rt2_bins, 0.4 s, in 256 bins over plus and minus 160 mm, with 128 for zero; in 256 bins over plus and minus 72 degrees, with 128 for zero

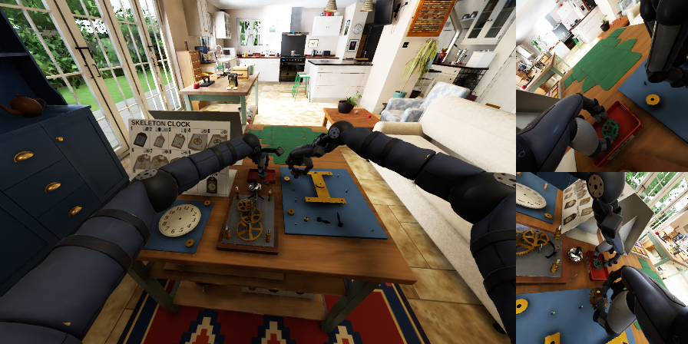R 684 -111 105, 3 3 -100, 59 81 4, 2, tips 18 34 106, 19 57 108, 6 45 63, -10 43 56, -22 41 51. L 763 25 54, 7 -2 -100, -97 23 -7, 33, tips 15 -23 124, 24 -71 125, 6 -71 125, -10 -41 65, -21 -39 60. Base. Camera 137 5 509, 80 5 -60, 6 -100 0

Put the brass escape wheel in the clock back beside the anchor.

0 116 145 128 128 128 128 255 128 128 128 128 128 128 128 128 128 128 128 128 128 128 128 109 140 164 129 129 124 166 128 128 128 128 128 128 128 128 128 128 128 128 128 128 128 128 128 128
